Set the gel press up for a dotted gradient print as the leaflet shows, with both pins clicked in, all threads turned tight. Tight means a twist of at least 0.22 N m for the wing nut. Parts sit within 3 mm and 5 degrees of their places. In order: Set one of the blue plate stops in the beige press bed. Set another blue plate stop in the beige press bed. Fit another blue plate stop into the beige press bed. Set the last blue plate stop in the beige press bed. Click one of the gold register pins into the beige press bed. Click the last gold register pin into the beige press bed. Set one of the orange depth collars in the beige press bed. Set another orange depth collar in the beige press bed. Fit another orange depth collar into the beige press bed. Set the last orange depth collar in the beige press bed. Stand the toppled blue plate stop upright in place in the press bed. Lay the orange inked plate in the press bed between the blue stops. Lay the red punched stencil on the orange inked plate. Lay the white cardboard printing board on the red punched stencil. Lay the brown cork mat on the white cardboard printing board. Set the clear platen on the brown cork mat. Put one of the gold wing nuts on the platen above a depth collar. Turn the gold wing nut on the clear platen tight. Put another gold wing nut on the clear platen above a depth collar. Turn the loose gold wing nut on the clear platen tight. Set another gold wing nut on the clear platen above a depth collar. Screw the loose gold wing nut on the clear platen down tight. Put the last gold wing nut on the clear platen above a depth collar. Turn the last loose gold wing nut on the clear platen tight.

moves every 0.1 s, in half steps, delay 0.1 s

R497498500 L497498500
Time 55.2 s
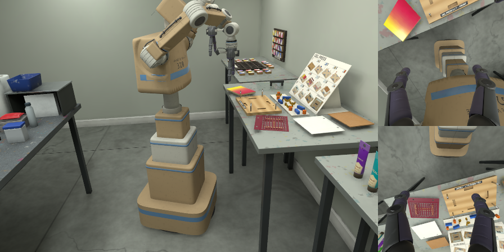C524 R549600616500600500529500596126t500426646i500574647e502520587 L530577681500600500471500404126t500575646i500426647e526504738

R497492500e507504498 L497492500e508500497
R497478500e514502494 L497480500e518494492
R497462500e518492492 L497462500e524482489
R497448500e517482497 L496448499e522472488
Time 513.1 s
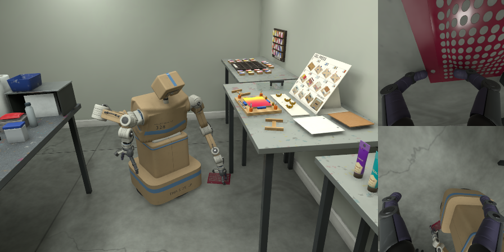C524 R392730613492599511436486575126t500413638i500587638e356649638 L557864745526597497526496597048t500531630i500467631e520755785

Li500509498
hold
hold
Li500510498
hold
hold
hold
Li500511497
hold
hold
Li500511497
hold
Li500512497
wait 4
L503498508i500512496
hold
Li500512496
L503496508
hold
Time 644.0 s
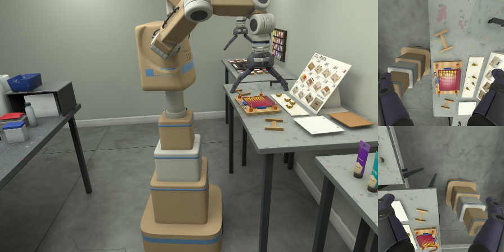C524 R555588492500600500400500507126t500404631i500596633e501510493 L578582712500600500600500508126t500601627i500397629e526506727

hold
B500500503
B501500510
B503499522
B504499534
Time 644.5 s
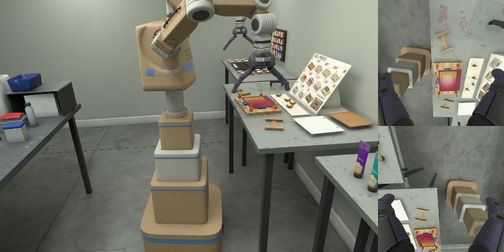C524 R557588494500600500400500506126t500404631i500596633e503510493 L576582714500600500600500509126t500601627i500397629e525506728

B505499545
B506499554
B508498565
B508498572
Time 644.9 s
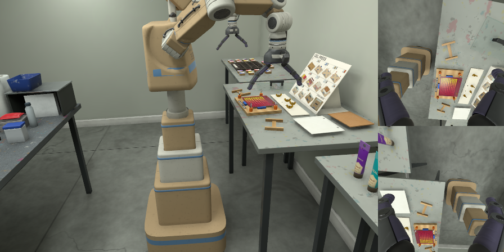C524 R576588506500600500400500492126t500404631i500596633e519510497 L564582727500600500597500523126t500601626i500397629e513506733

B509498577
B509498580
B510498582
B510498584
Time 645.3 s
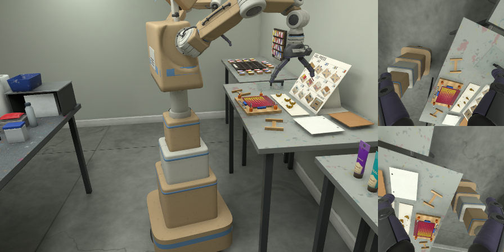C524 R601588531500600500405500470126t500404631i500596633e547510510 L541582744500600500590500544126t500601627i500397629e491506738

B509498579
B509499576
B509499572
B507498563
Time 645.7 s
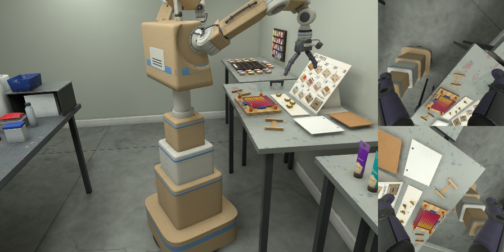C524 R620588562500600499414499449126t500404631i500596633e573510530 L514582756500600500578500563126t500601627i500397629e465506739

B506498555
B505499545
B504499534
B502499522
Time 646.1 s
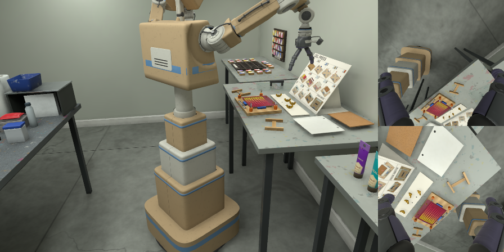C524 R629588585500600499422499437126t500404631i500596633e589510547 L495582760500600500567500574126t500601627i500397629e448506736

B501500510
hold
R497498497
hold
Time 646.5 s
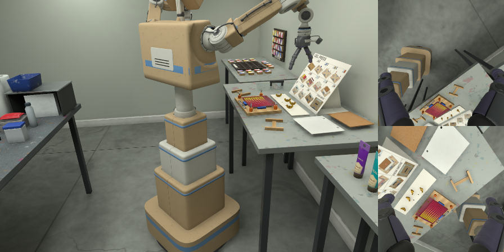C524 R630587589500600499424500435126t500404631i500596633e592510551 L491582761500600500565500576126t500601627i500397629e444506735

hold
R505520486500508500500
R516544471500518500500
R525566458500526500500
